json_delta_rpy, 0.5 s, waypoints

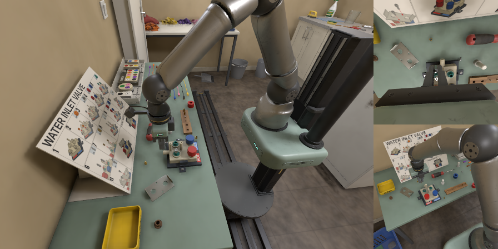R 537 143 916, 0 0 -100, -1 -100 0, 9. Base. Camera 515 555 1379, -11 -73 -67, -99 13 3

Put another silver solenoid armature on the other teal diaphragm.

{"arm": {"position": {"x": -48.5, "y": -45.4, "z": -1.8}, "rotation": {"roll": 0.0, "pitch": 0.1, "yaw": 0.0}, "grip": 0.06}}
